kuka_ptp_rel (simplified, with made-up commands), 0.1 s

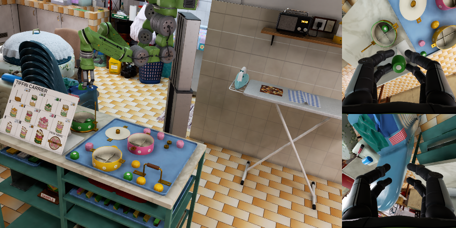R joints 9 14 -17 138 133 130 6, 516 -266 1075, 52 -9 -85, -39 86 -33, 35, tips 18 -26 147, 18 25 146, -18 25 146, -18 -26 146. L joints 21 -10 86 42 114 155 25, 493 359 1125, 5 2 -100, -38 93 0, 21, tips 19 19 146, 18 -17 145, -18 -24 146, -18 23 146. Torso joints 848. Base. Camera 404 1880 1761, -22 -86 -46, -98 19 11

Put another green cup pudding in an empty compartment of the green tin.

R: PTP_REL {A1 0.02, A2 -0.08, A3 0.02, A4 0.14, A5 -0.03, A6 0.06, A7 -0.05}
R: GRIP(35.6)
L: PTP_REL {A1 0.04, A2 -0.19, A3 0.17, A4 0.07, A5 -0.02, A6 0.05, A7 -0.07}
L: GRIP(20.4)
SET_base({forward -1.0, left 0.4, turn_left -0.42})
